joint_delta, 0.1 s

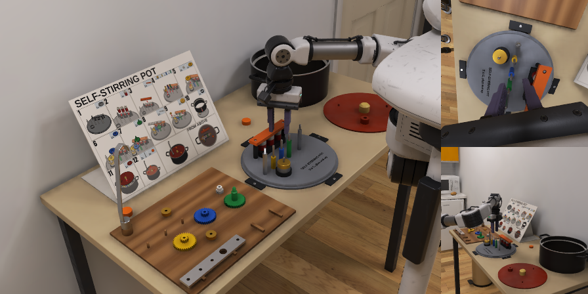R joints 62 102 -77 119 107 -96 117, 647 -2 126, 0 0 -100, 85 53 0, 31. Torso joints 540. Base. Camera -193 831 835, 67 -50 -54, -63 -78 -6

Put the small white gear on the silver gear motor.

R415509493488504507503500 T499 B500500500
